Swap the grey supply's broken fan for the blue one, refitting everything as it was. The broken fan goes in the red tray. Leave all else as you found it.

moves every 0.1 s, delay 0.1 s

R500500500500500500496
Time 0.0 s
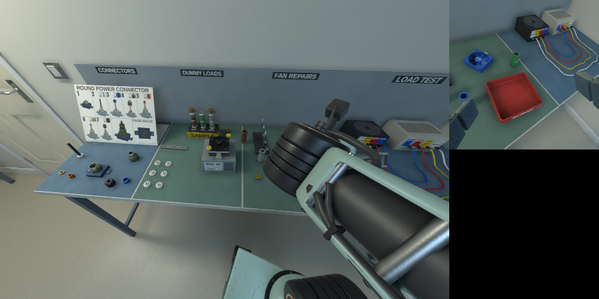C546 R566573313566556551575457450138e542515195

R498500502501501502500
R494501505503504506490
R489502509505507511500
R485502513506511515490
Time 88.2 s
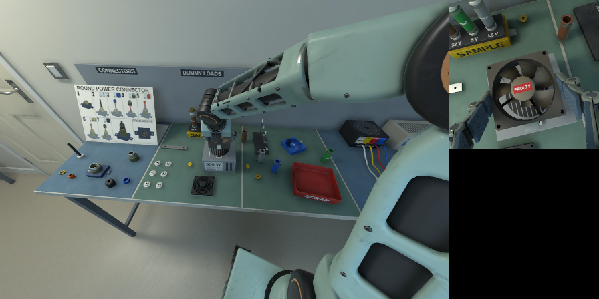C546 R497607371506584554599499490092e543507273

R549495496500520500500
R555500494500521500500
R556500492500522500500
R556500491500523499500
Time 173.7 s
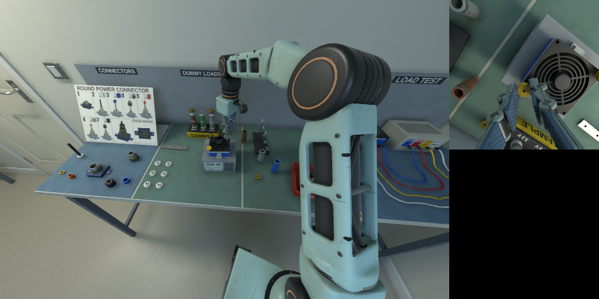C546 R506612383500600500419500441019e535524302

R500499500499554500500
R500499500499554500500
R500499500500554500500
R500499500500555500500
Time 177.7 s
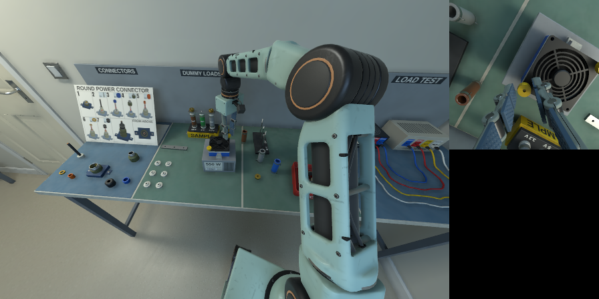C546 R506612383500600500440500420028e537525303

R501500499500445501500
R500500500501446500500e514504505
R499500500501446500500
R500500500500446500500
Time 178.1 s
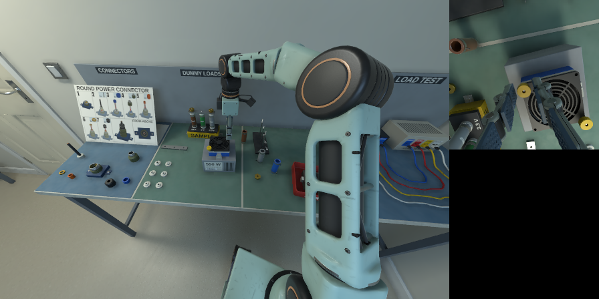C546 R506612383500600500518500402028e543526305

R500500500500446500500
R500500500500445500500
R501501500500446501500
R500500500500446501500
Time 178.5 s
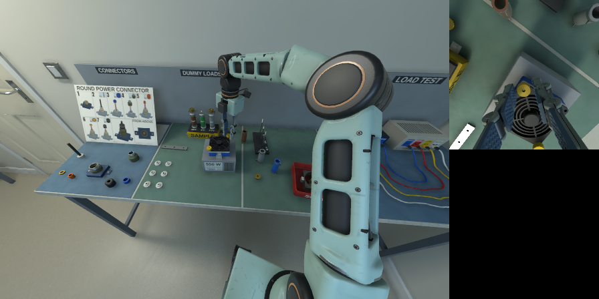C546 R506612383500600500583500445028e548529307

R500500500501450500483
R500500500501471500500
R500500500500498500500
R500500500500526500500
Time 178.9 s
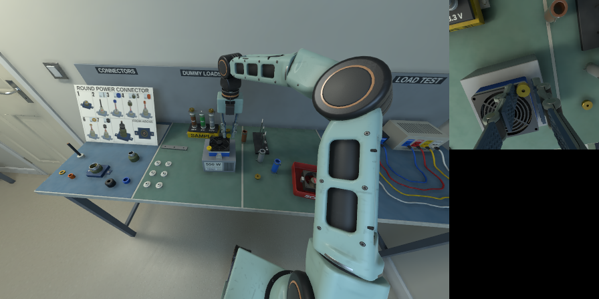C546 R506612383500600500600500497019e550530308

R501500500500545500500
R501500500499553500500
R501500500499554500500
R501500500499555499500
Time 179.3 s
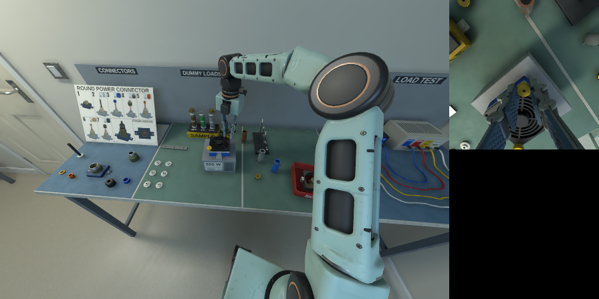C546 R506612383499600500578501437018e546528306

R501500500499555499500
R501500500499555499500
R501500500499555499500
R501500500499555499500
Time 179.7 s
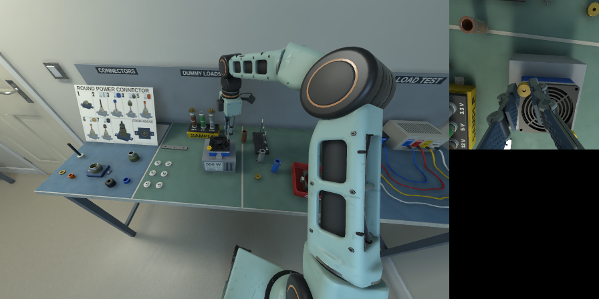C546 R506612383499600500507500400018e541525304

R501500500499554499500
R501500500499554500500
R501500500499555500500
R500500500499555500500
